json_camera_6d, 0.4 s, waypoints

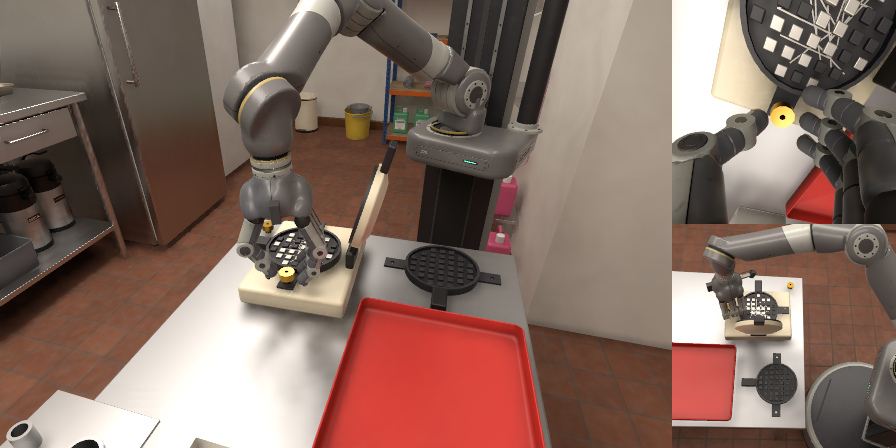R -86 71 673, 5 86 52, 99 -10 7, 33, tips 0 -29 175, 30 27 178, 0 27 178, -30 27 178. Base. Camera 497, 0 -86 -51
{"arm": {"position": [-0.086, 0.071, 0.673], "rotation": [-0.110, -0.508, 0.854, 0.993, -0.101, 0.068], "gripper": 0.033, "thumb": [0.000, -0.029, 0.175], "index": [0.030, 0.027, 0.178], "middle": [0.000, 0.027, 0.178], "ring": [-0.030, 0.027, 0.178]}, "base": [0.000, 0.000, 0.000]}

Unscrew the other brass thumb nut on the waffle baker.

{"arm": {"position": [-0.088, 0.070, 0.673], "rotation": [0.657, -0.384, 0.649, 0.753, 0.294, -0.588], "gripper": 0.033, "thumb": [0.000, -0.029, 0.175], "index": [0.030, 0.027, 0.178], "middle": [0.000, 0.027, 0.178], "ring": [-0.030, 0.027, 0.178]}, "base": [0.000, 0.000, 0.000]}
